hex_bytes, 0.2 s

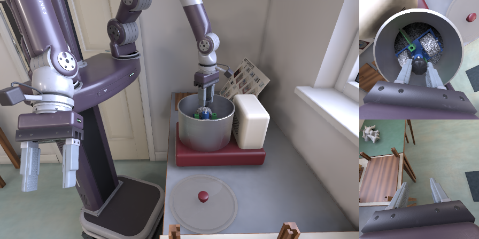R -234 279 242, 7 71 -70, -99 0 -10, 56. L 99 380 741, 1 100 -1, -72 0 -70, 37. Base. Camera 628, -1 53 85, 100 2 0

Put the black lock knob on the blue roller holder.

8008008008008008006887F57FB813800800800FFF800800800
